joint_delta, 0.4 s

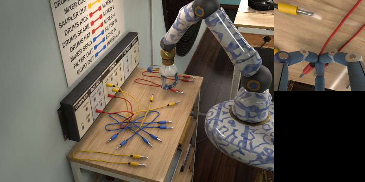R joints 6 35 -21 111 19 38 61, 462 -165 34, 0 0 -100, -15 -99 0, 1, tips 0 -12 133, 7 4 133, -4 4 133. Torso joints 582. Base. Camera 90 1079 896, 33 -76 -56, -93 -37 -5

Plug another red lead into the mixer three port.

R499501502493496505495499t500504498i495497497m504497496 B500500500
